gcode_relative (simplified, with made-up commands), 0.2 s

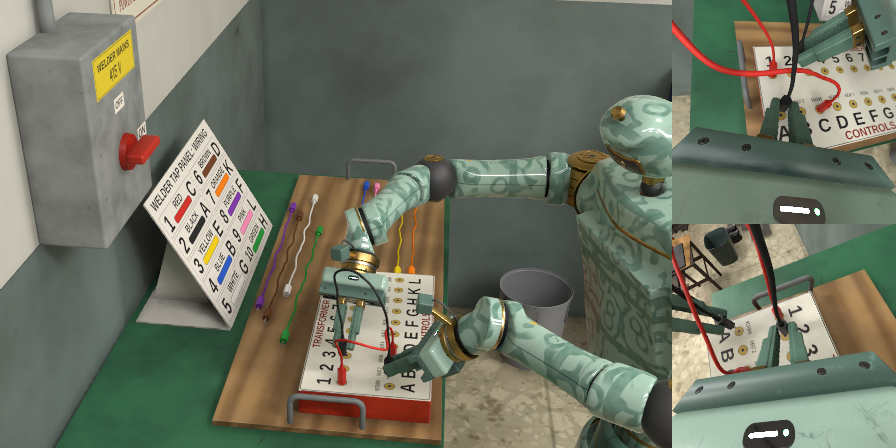R 683 29 112, 32 65 -69, 90 -44 0, 14. L 616 106 112, 61 -48 -64, -62 -78 -1, 14. Base. Camera 950 1195 993, -18 -86 -48, -98 20 1

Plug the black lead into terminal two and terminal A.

T1 G91 G1 X-0.1 Y-0.4 Z-3.9 A0.0 B0.0 C0.0 S0.0
T2 G91 G1 X0.9 Y-0.2 Z-3.7 A0.0 B0.0 C0.0 S0.0
